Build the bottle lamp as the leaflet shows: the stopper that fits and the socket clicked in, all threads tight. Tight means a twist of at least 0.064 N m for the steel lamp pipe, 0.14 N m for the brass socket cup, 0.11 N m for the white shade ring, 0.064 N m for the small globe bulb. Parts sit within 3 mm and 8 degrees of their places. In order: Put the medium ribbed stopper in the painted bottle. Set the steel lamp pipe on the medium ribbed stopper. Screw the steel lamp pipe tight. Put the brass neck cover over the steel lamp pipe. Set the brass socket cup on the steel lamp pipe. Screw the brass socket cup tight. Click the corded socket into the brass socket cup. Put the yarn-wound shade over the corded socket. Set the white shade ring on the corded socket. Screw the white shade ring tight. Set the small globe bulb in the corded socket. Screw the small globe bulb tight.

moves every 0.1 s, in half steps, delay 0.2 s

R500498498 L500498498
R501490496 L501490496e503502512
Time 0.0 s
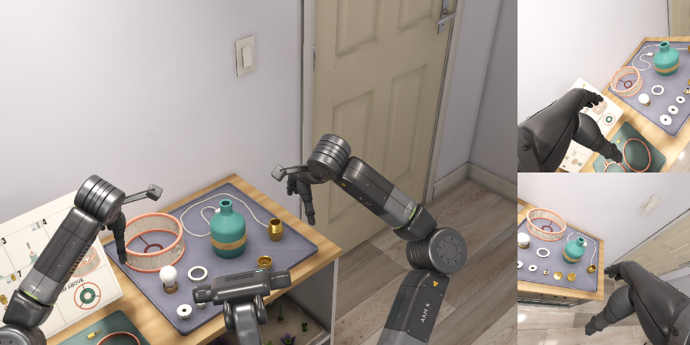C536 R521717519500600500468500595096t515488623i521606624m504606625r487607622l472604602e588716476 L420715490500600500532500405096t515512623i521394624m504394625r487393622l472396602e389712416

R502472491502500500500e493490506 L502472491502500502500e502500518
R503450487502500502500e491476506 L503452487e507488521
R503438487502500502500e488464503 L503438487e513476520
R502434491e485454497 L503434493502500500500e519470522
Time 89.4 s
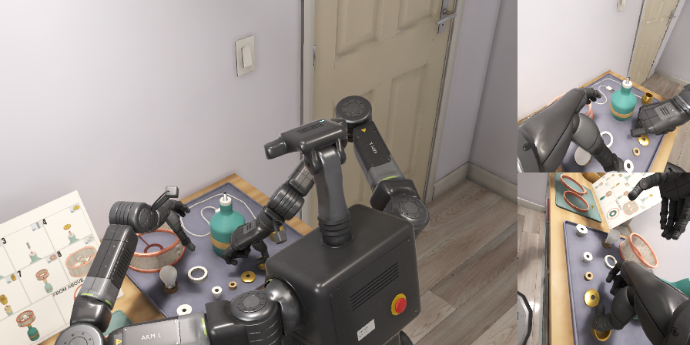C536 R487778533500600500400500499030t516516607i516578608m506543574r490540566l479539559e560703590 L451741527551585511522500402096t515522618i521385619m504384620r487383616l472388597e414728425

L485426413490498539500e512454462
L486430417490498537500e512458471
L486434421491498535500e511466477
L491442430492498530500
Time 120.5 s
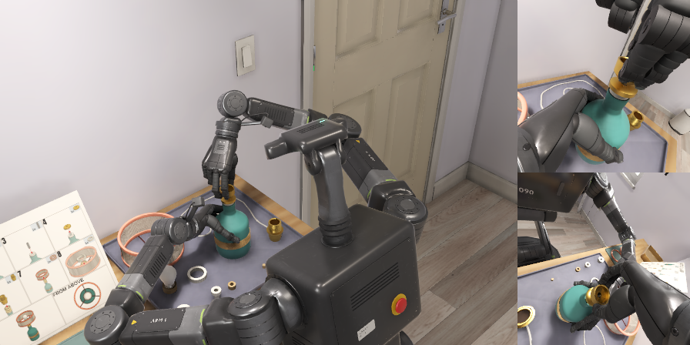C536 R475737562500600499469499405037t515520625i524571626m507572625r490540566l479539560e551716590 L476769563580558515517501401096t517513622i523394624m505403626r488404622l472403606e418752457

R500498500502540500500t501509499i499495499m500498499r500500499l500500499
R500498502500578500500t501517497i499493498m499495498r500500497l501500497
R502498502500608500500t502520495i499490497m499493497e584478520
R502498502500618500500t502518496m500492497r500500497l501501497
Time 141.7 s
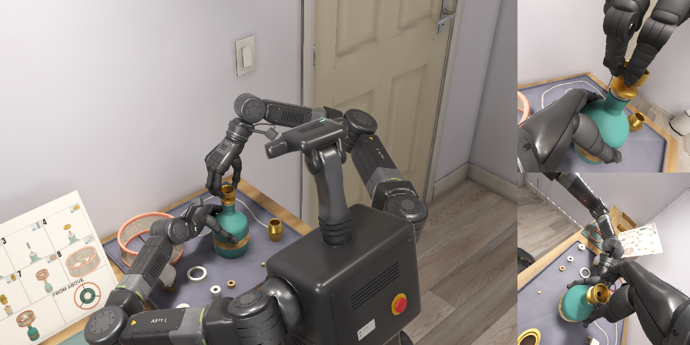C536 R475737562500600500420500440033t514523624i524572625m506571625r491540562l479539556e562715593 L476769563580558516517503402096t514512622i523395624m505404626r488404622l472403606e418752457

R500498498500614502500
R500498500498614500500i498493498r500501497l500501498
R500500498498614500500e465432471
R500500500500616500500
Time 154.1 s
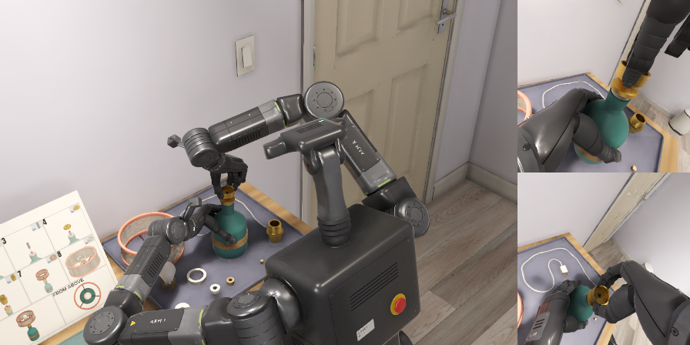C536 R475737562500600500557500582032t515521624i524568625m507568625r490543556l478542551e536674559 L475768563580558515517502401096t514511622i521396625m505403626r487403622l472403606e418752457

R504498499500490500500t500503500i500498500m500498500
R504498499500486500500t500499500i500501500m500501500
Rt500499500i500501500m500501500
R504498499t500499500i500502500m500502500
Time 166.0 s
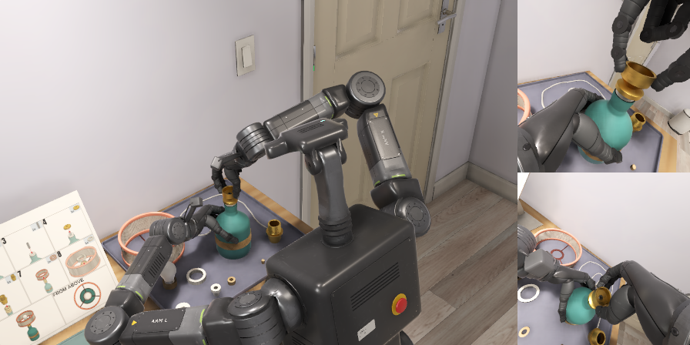C536 R475738562499600500436500577031t508520624i524563625m507568625r490542556l478541551e562679578 L476769563581557514517501401096t515512622i522397625m504404626r487405622l472403606e418752457

R502504498500528498500
R502504498500524498500t516534489
R502504498500512500500
hold
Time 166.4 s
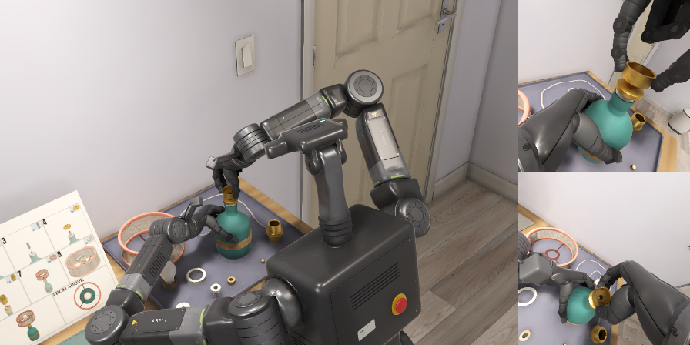C536 R475738562500600500445500583031t508520624i524563625m507568625r490543556l478542551e560677576 L476769563581557514517501401096t515512622i522397625m504404626r487405622l472403606e418753457

Rm499484494
Rt498528491m499484494
R508504498500506498500t492523492i498487495m499481493
R506504499500518498500t491520493i498488496m499485495 Lt498495501i499503501m500503501
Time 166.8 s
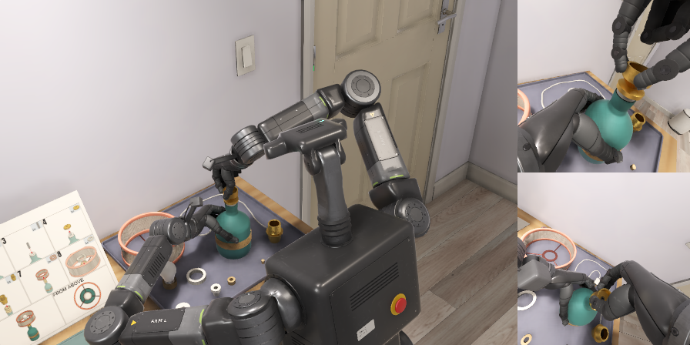C536 R474738562499600500447499585018t528531622i523560624m506567624r490543556l478542551e559677575 L476769563581557514517501401096t516512622i522397625m504404625r487405622l472403606e418752457

R504502499500524498500i499492498m499487496
Rt494511496i499490498m500489497
R506502499498506500500t495512495i499489496 Li499501500
R507502496498502500500t495514494i499488496m500488496 Lt497495501m500504500
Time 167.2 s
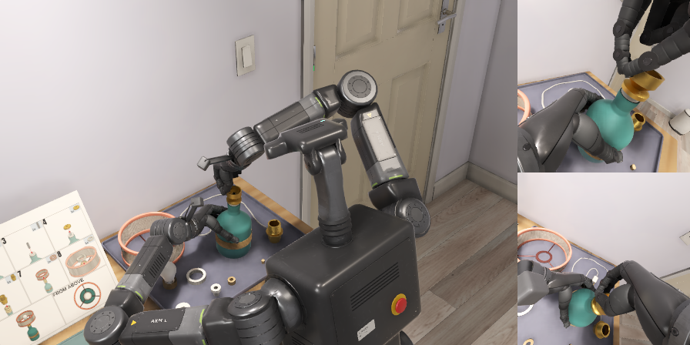C536 R474738562500600500456499590000t524544619i522553623m505558623r490543556l478542551e557676574 L476769563580558515517501402096t516512622i522398626m504404626r487405622l472403606e418752457

R507502496t495515493i498487495m499488495
Rt496515494m499489496 Li499499500
R505500497500494498500t495507497i498493497m499496498r500499501l501499501 Lt499494501m500503500
R505496497500486498500t493489503i501508500m500511502r500498504l501498505
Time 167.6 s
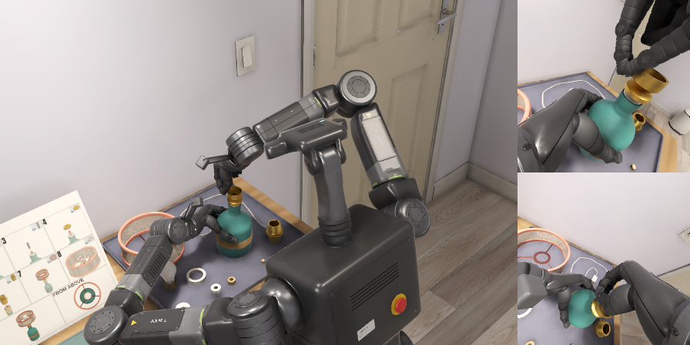C536 R474738562499600500458499591000t523545619i523554625m506553622r490543556l478542551e556676574 L476769563580558515517501401096t515513622i522400626m504405626r487405622l472403606e418752457

R505494497500486500500t492474505i501517501m501522503r500499506l501498507 Li500499500
R505496497t492470505i501519501m500523503r500498508l500499503
Rt494470503i500516500l500500502 Lt497489503i500510501m500511499r500502500l500503501
Rt495480500l500500502 Lt497490503i500512501m500513499l500506502
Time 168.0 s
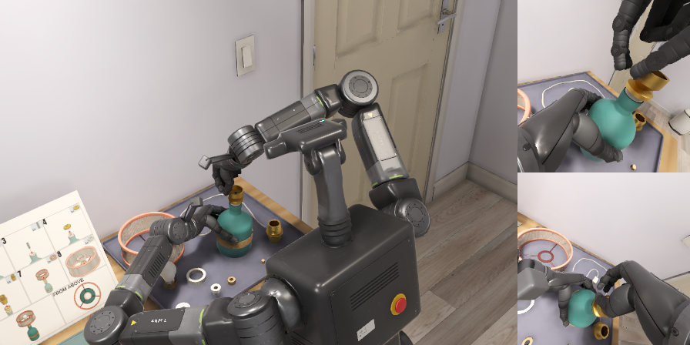C536 R474737562500600500452500588018t519534623i524565625m507568625r490541561l478540557e557676574 L476769563580558515517501402095t516511623i521398626m504404626r487405622l472403606e418752457

Rt499494500i500504500m500501500r500500502 Li500509501m501512499l500505502
Rt501503500r500500501 Lt500487504i500504501r500502500
Rt501507500 Lt501487504i500503501
Rl501499501
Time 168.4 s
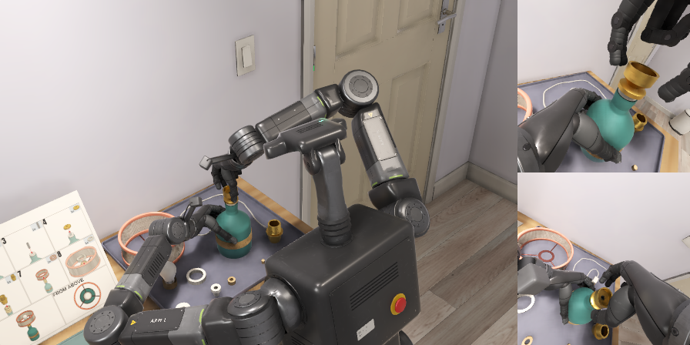C536 R475737562500600500451500587053t514510624i524577625m506578625r490540566l478540559e558676575 L475769563580558515518501402093t513512623i520403626m503405626r487406622l472408608e418752457

L502498500500500500500
hold
hold
hold
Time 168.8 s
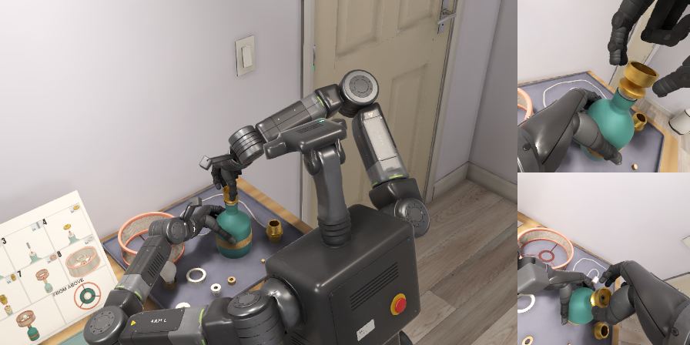C536 R475737561500600500451500587047t515516624i524578625m506578625r490540566l479539560e558676575 L475769563580558514517501402096t514514622i520402626m504404626r487406622l472409609e418752457

L502498500
Lt502486504i500505501
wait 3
Lt501492502i500503500m500506500r500501500
Lt500499500i500501500m500501500r500501500
Lt500502499i500499500m500499500r500499500l500499500
Lt500503499i500498500m500498500r500498500l500498499
Lt500503498i500497500m500498500r500497500l500498499
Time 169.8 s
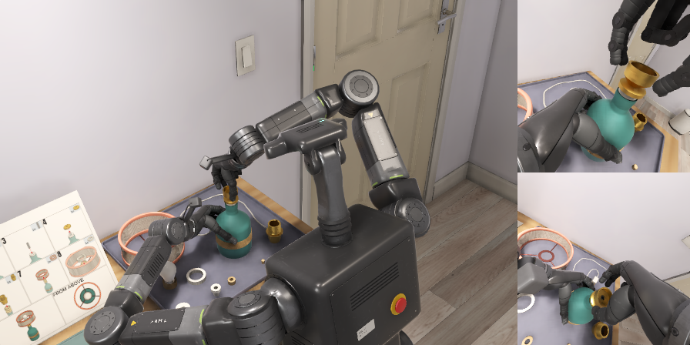C536 R475737562500600500451500587047t515516624i524578625m506578625r490540566l479539560e558676575 L475769563580558515517501402095t515513623i521402626m503404626r487407621l472409609e418752457

Lt500504498i500497500m500497500r500496500l500497499
Lt500505497i500491497m500490499r500490500l500493497
Lt500502499i500491496m500488498r500485498l500488495
Lt500499501i500492496r500489498l499484491
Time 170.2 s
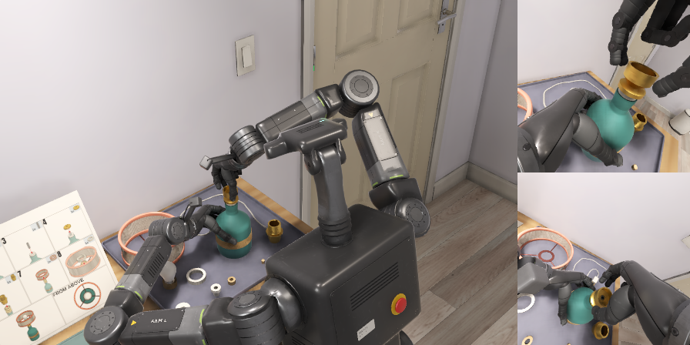C536 R475737562500600500451500587047t515516624i524578625m506578625r490540566l479539560e558676575 L475769563580558515517501402096t514517621i521398625m503401626r487404622l473409609e418752457

Lt500497501i501494496m501496498
Li501497498
Lt501498501
L508498498
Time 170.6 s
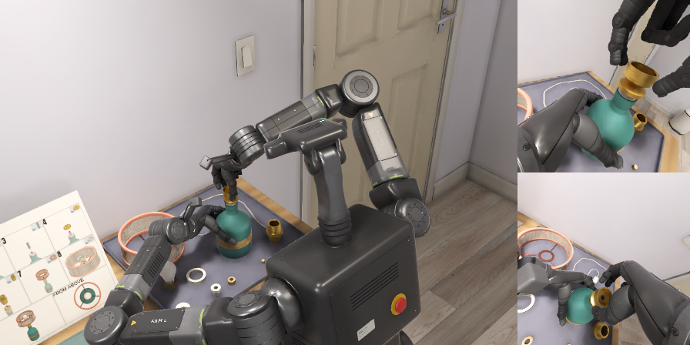C536 R475737562500600500451500587047t515516624i524578625m506578625r490540566l479539560e558676575 L475769563580558515517501402096t514518620i521392623m504390624r487390620l472395602e418752457

L518496500i500497498
L526496498
L526496498i500496497
L522496497i501496497
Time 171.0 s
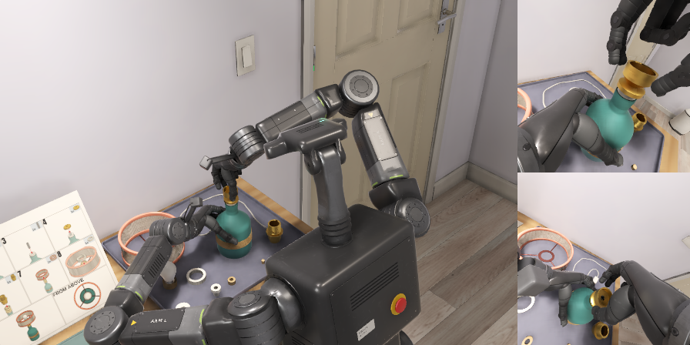C536 R475737562500600500451500587047t515516624i524578625m506578625r490540566l479539560e558676575 L476769563580558515518501402096t515516621i521393624m504389623r487390620l472393601e418752457

L516498498i501496497
Li501497496
Li502496495
L504498499t500498500i501502501m500505502r500505502l500506504
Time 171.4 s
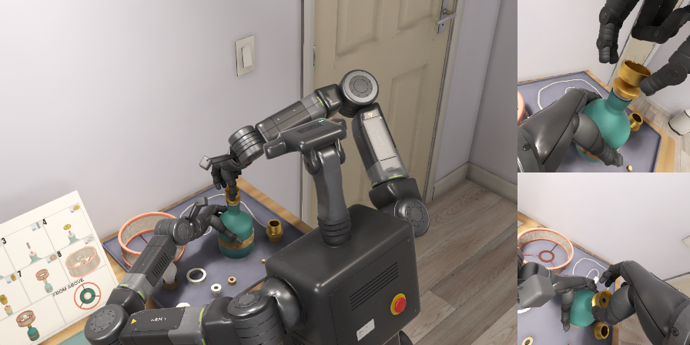C536 R475737562500600500451500587047t515516624i524578625m506578625r490540566l479539560e558676575 L479769563580558515518500402096t515517621i520390622m504389623r487390620l472393600e418752458

Li500495498
Lt500499500i499495497r500505501
Lt500502500m500504501r500505500l500504502
Lm500506500r500505500l500504502
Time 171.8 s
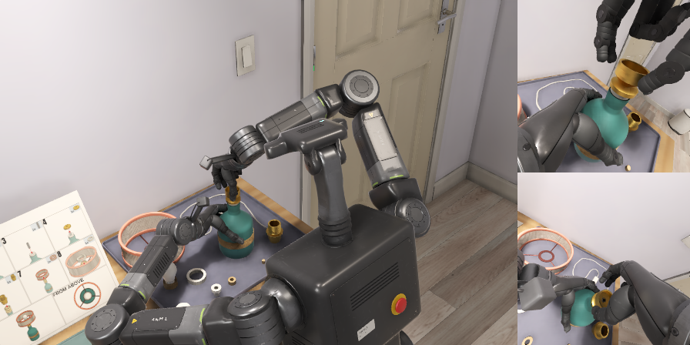C536 R475737562500600500451500587047t515516624i524578625m506578625r490540566l479539560e558676575 L480769563580558515517501402096t515515621i521386621m504394625r487394621l472399604e418752458

Lr500506500l500504502
Lm500505500r500506500l500505502
Lm500506500r500506500
Lr500500501l500503501
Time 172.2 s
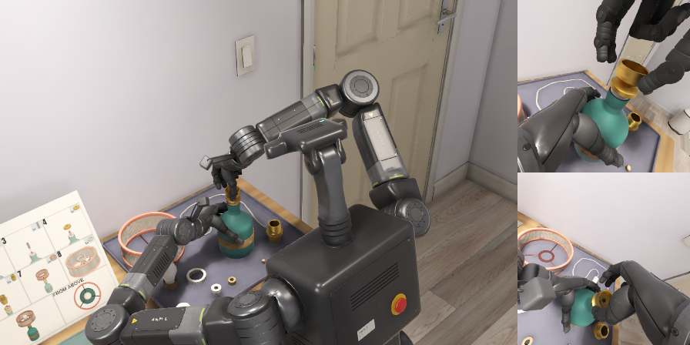C536 R475737562500600500451500587047t515516624i524578625m506578625r490540566l479539560e558676575 L480769563580558515517501402096t515517621i521383617m504400625r487401621l472404607e418752458

Lt500491503i500502501m500501500r500495500l500491496
Lt499485504i500505502m500502500
Lt499480505i500507503m500504501
Lt500484504m500506501r500499500
Lt501488503m500508501
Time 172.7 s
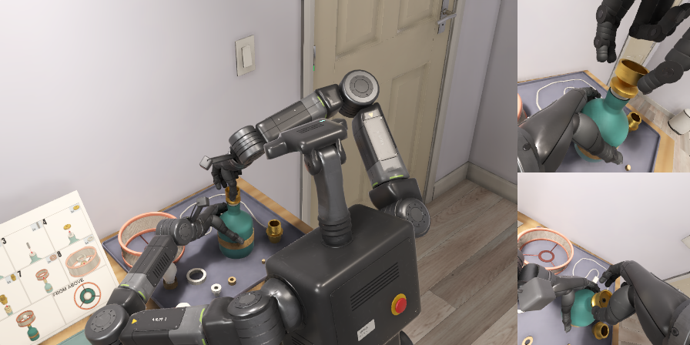C536 R475737561500600500451500587047t515516624i524578625m506578625r490540566l479539560e558676575 L480769562580558515517501402096t515512623i521386618m504400625r487398621l472399604e418752458

L503498503500500500500t501492502m500511500
Li500501500r500501501
L502498502
Lm500510500r500502500
hold
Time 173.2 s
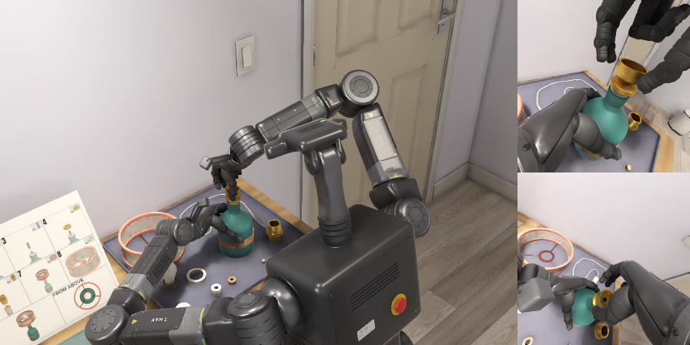C536 R475737562500600500451500587047t515516624i524578625m506578625r490540566l479539560e558676575 L479769563580558515518501402096t515509624i521390620m504399625r487397622l472398604e418752458

R504498501
R516498507
R527498512
R525498511
hold
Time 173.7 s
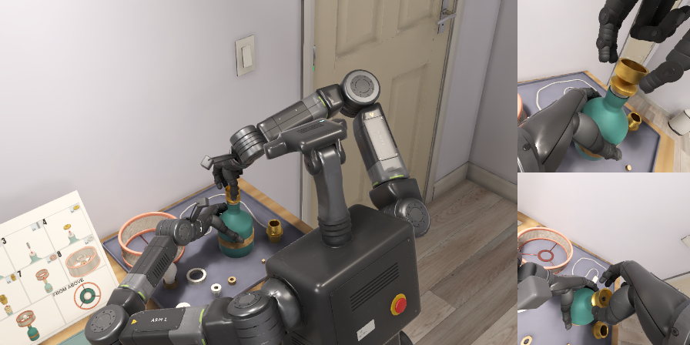C536 R477737563500600500451500587047t515516624i524578625m506578625r490540566l479539560e560677576 L479769563580558515517501402096t515509624i521391620m504399625r487398621l472398604e418752458

hold
Rt500502500i500498500m500497500
Rt500504500i500495500m500495500 Lm500511500r500500501
Rt500504500i500495500m500495500
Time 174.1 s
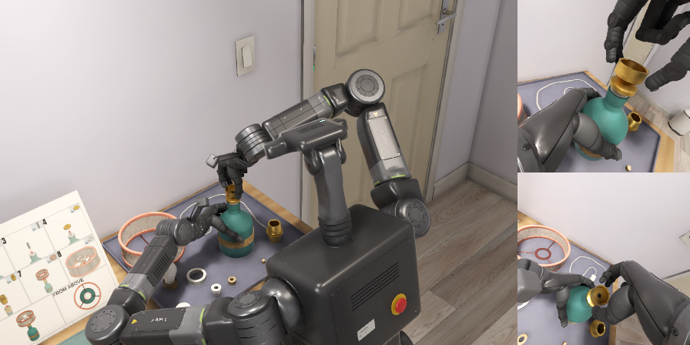C536 R478737563500600500451500587047t515516624i524578625m506577625r490540566l479539560e561677576 L479769563580558515518501402096t515509624i521391620m504399625r487398621l472398604e418752458

Rt500504500i500495500m500495500
Rt500500501i500495500m500495500
Rt500499500i500495500m500495500
Ri500497500m500500499
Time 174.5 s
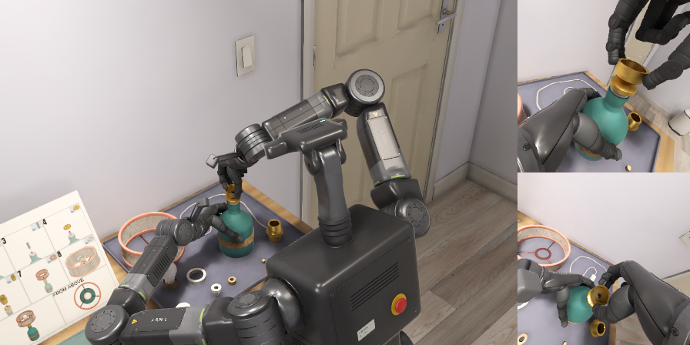C536 R478737563500600500451500587037t515519624i524572626m506571626r490540566l479539560e561677576 L479769563580558515518501402096t515509624i521391620m504399625r487398622l472398604e418752458

Rt501513498i499496499m500495498r500500499l500500499 Lt500492502m500510501
Rt502524494i499490497m500490496r500500497l500500497
Rt503533490i498484495m499485494l501500497
Rt503531490m499485494r500500497l501501497
Ri498483495m499484494r500500497l501501497
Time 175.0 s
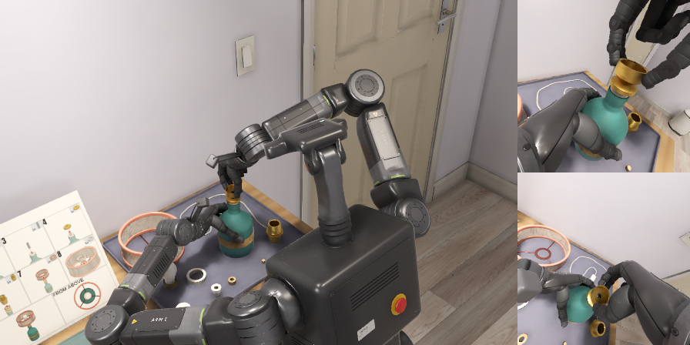C536 R478737563500600500451500587033t515521624i524569625m506570625r490540564l479539558e561677576 L479769563580558515518501402096t515510624i521391620m504399625r487398622l472398604e418752458

Rt501523494i498487497m500487496r500500497
Rt501521495i498488497m500488496r500500497l500500498
Rr500501497l500500498
Rl500500498
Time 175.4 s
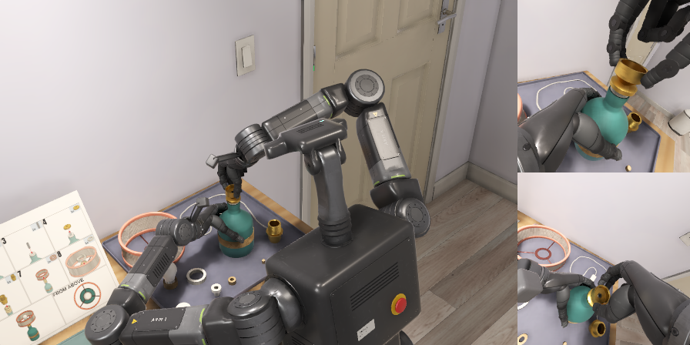C536 R478737563500600500451500587032t515522624i524569625m506569625r490540561l479540554e561677576 L479769563580558515518501402096t515509624i521391620m504399626r487398622l472398604e418752458

hold
Rr500501498l500501499
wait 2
Rt501522494r499501499l500501499
Lm500512500r500502500
R503496497
hold
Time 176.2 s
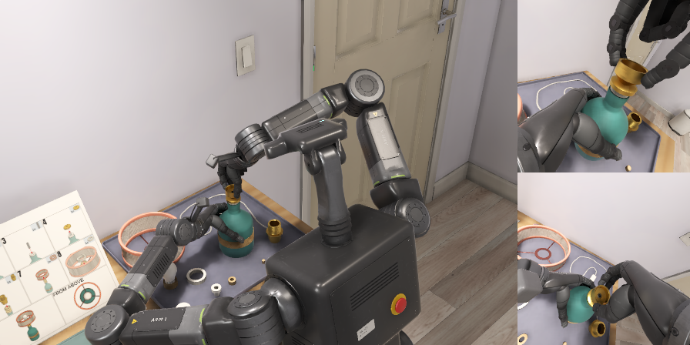C536 R478737563500600500451500587033t515521624i524569625m506569625r490542556l478542551e561677576 L479769563580558515518501402096t515510624i521391620m504399625r487398622l472398604e418752458

hold
R503498497500512500500t501525493i498487496m500487495r500501499
R503500497498522500500t501528492i498485496m500485495
R503500497500528498500t502531490i498484495m500484494
R504500499500526498500
R503500497500518500500
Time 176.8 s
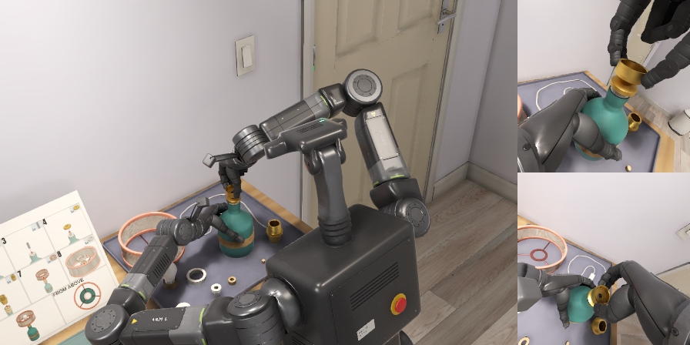C536 R478737563499600500459500591032t513522624i524568625m506570625r490543556l478542551e560676575 L479769563580558515517501402096t515510624i521391620m504399625r487398622l472398604e418752458

Rt506530491
hold
hold
R504500499500518498500t508530491m499483494 Lt501492502r500503501
